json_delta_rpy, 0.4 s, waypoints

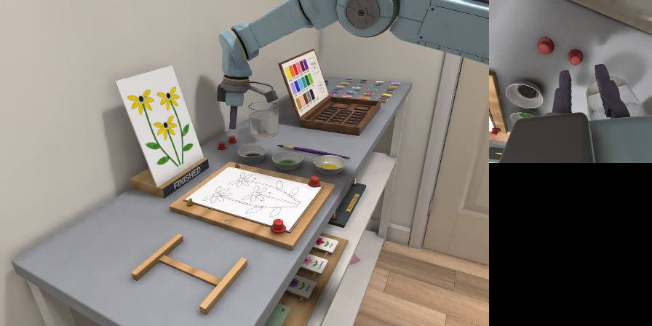R 779 -47 54, 12 7 -99, 50 -87 0, 29. Camera 304 664 355, 48 -76 -44, -86 -51 -5

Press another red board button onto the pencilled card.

{"arm": {"position": {"x": 1.3, "y": 3.6, "z": -11.3}, "rotation": {"roll": -3.3, "pitch": -0.5, "yaw": -1.9}}}
